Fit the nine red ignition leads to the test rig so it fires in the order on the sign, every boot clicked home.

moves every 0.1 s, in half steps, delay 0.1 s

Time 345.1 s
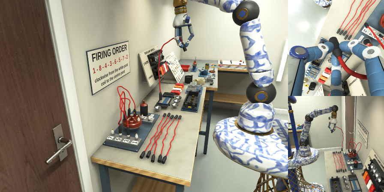C522 R551530502513599495410514541010t500488645i512507645m490507646e602496457

R505532497501540498500
R505534497499540498500
R505532497499540498500
R505530497501540498500
R505532495501540498500
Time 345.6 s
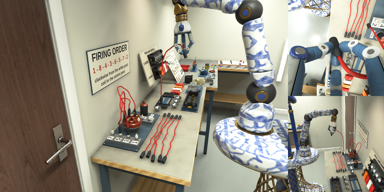C522 R552539501511599489430516570010t500488645i512507645m490507646e604495456

R505532495498540499500
R505532497498540499500
R505534497501540498500
R504534493501540496500
R504536493501540496500
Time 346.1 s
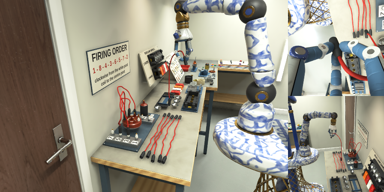C522 R554548500508599485460517590010t500488645i512507645m490507646e607494455

R505536495501540496500
R505536495501540496500
R506536493501540496500t501522486i463481465m536484470
R504536493501540496500
R504536493501538496500
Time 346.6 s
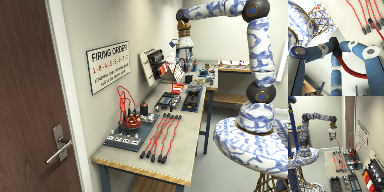C522 R555557498506598483495517598010t500488645i512507645m490507646e609494454

R504536493501538496500
R504538493501540496500
R506538493501540496500
R504538495501536496500
R503536497501530498500
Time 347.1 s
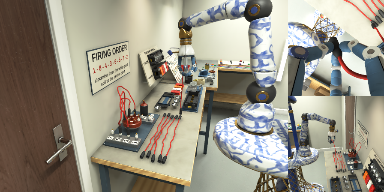C522 R556567496503598481530517594010t500487645i512507645m490507646e611493453

R499538498501520498500
R497538497501512498500
R494540498
R494540500
R493536502
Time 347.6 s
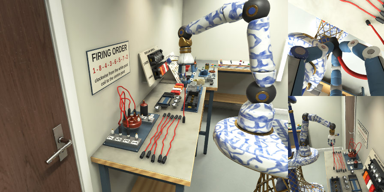C522 R555578495502598481543516589010t500487645i512507645m490507646e609494453

R496532501
R496524501
R498516499
R498508499
hold
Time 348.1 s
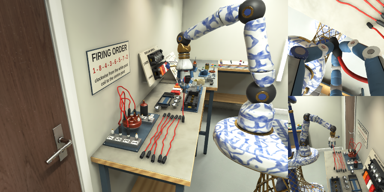C522 R554585496502598481543516589010t500487645i512507645m490507646e606494455

hold
R491500502502500501500
R479504502503500503500
R461508506507500504500
R446510507509500505500
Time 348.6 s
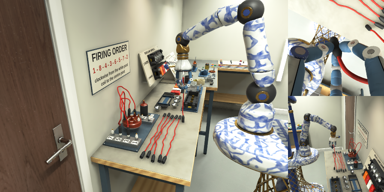C522 R550585496501598483543515589010t500488645i512507645m490507646e605495455

R431512508512500503500t501520489i464483469m534485473
R423516509513500506500t501514493i470486477m528489481
R420520511515500506500t501516491i467485473m530487477
R422524511515500506500t501519488i463482466m533485473
R420528511515500506500t501523486i461481462m536483469
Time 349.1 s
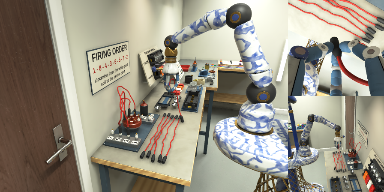C522 R532589499497600493542507590010t500487645i512508645m489507646e594498457

R418532510515500506500t501522486
R418536510515500504500t501522486i463481465
R420538511515500504500t501522487i464481466
R420538511515500504500
R422540511515500504500
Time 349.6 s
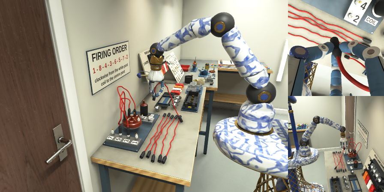C522 R511598502494600506542497591010t500488645i512508645m489506646e579506458

R426542512515500504500
R430542511513500504500
R436542513510500503500
R442540513508500502500
R451534513506500502500
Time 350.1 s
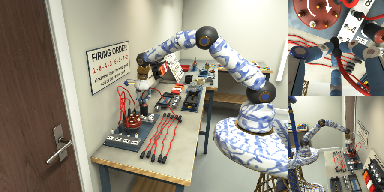C522 R492608505493598516542489590010t500488645i512508645m489506646e564519458

R460528509
R473520507
R484512504
R493504502
hold
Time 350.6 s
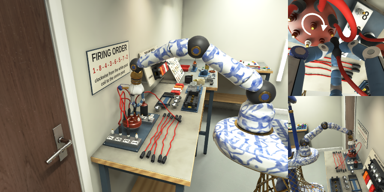C522 R484614507492598518543487590010t500488645i512508645m489506646e557528460

R500500500
hold
R500500500
R498508499501500496500
R497516497500500492500t501522487m537485469
R495520496500500492500
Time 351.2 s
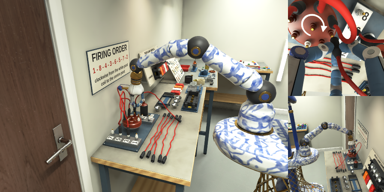C522 R484615507493598518542487590010t500488645i512508645m489506646e556529460

R496520499
R500518500498500499500
R500516500495500503500
R498512499487500511500
R496508499481500517500
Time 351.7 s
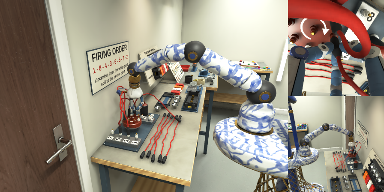C522 R483620507496598517542487590010t500488645i512508645m489507646e554533461

R496506501478498519500t501519489i466482470m534486473
R494508498481498515500t501521486i464480466m537484469
R494508498488500511500t501522486
R495508496495500505500t501522486m536484470
Rt501522486
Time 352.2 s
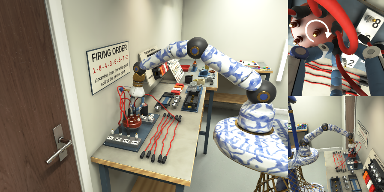C522 R483620507484599503542504591010t500488645i512507645m490507645e558530468

hold
R493508494
hold
R491514493
R490522493
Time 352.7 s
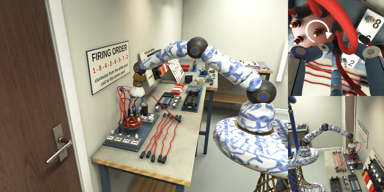C522 R483620507484599503542505591010t500488645i512507645m490507645e558530468

R490532493t501522486i463481466m535484471
R491540493
R493540494t500526482i465481471m532480472
R493532494
hold
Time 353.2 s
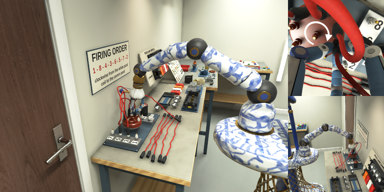C522 R483623507483598503542505591009t500488645i514506645m492507643e557532468

hold
hold
R495522496t500524484i467483474m529481476
R496512499t500520487i470485479m526483481
R498502499t500518489i473486482m523484484
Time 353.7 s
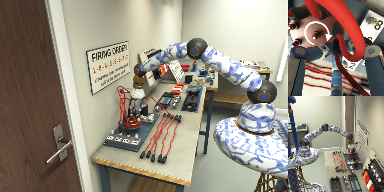C522 R483623507483598503542505591009t500488645i514506645m492507643e557531468

R500494500t500516490i475488484m521486486
R500494500t500515491i477489485m520487487
Rt500515492i478489487m519488488
Rt500514492i479490487
Ri479490488m518489489
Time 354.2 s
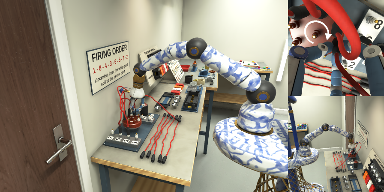C522 R483622507484599502542505591010t500486645i514506646m491506644e558531469

Rt500511494i484492491m514492492
Rt500504499i494497498m505497498
Rt500499500i501500500m499500500
Rt500499500i501501500m499500500
Rt500498499i501501499m499501499
Rt500498499i501501499m499501499
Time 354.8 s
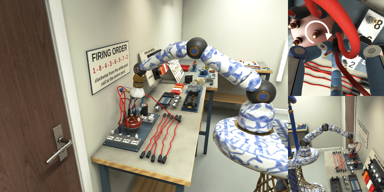C522 R483622507483599502542505591015t500485646i516507647m489508645e558531469

Rt500495500i504502500m495502500
Rt500495501i504503500m493503501
Rt500495501i503503500m493503501
Ri501502500m495502501
hold
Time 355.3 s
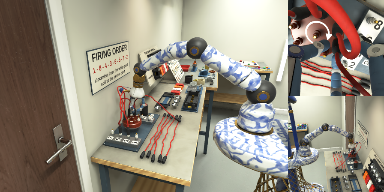C522 R483622507483599502542506591026t500479646i520510646m483511646e558531469

Rm499500501
R500498500
R502490501
R502478501
R504458499
R506436500
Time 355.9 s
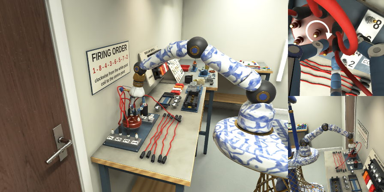C522 R483620507483599502542506591029t500478646i520511646m480511647e559530468

R506412500
R506398500
R506394500498496499500
R512398501499492498500
R527418508500482492500
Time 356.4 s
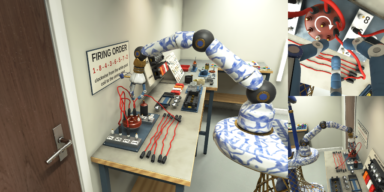C522 R485598507483598501541506591029t500478646i520511646m480511647e564522467

R542442512501472488500
R555476518498460485500
R562504524497450480500
R564530524495444480500
R560546523495442480500
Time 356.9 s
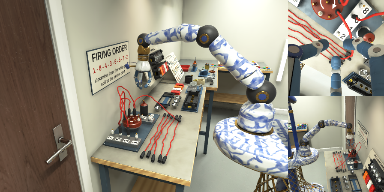C522 R496586510494600498514503599029t500478646i520511646m480511647e569518469

R560556521493444481500
R559560521491444481500
R559562521489444480500
R557560520487444482500
R557560520484444483500
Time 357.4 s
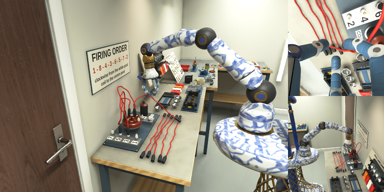C522 R512600516513599493465511593029t500478646i520511646m480511647e569521476

R559560521482446484500
R559560521480446484500
R557558520478446483500
R557562520475448485500
R555562520475450485500
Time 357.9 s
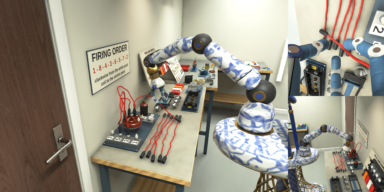C522 R528616521533594488429533562029t500478646i520511646m480511647e568529484

R548560516477454487500
R538556511478462490500
R526544505485474494500
R516532501491484495500
R507516498
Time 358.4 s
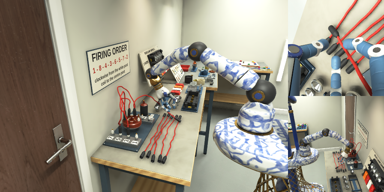C522 R539630525547587485417550525029t500478646i520511646m480511647e566538491

hold
hold
hold
R506508500
R513518498501500502500
R522534496503500503500
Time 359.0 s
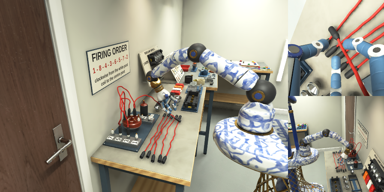C522 R541634525549586486417551522029t500478646i520511646m480511647e565539491

R529542494505500504500
R529544494505500504500
R524538494505500505500
R518530495
R514522496
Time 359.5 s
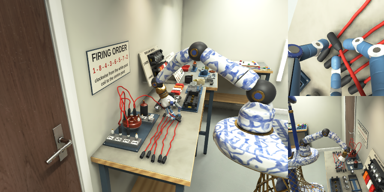C522 R547644523546588489415547524029t500478646i520511646m480511647e567538491

R507514496
R505510497
hold
hold
hold
